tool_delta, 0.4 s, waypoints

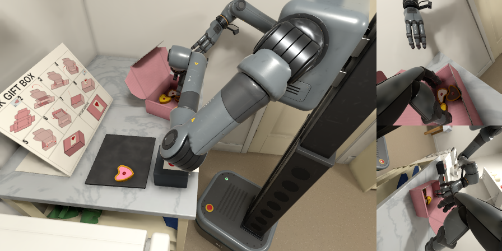R 86 456 979, -65 74 16, -23 1 -97, 83, tips 16 -3 124, 28 97 125, 6 97 125, -17 97 121. L 0 534 762, -14 99 4, -18 1 -98, 70, tips 17 -3 123, 27 -90 125, 6 -90 124, -13 -40 67. Base. Camera 646, 4 71 70, 100 -6 0

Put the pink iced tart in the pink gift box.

R500500500500500500499t500500500i500500500m500500500r500499500 L458660501494500461501t500501500i500500500m500500500r500501500 B500500500
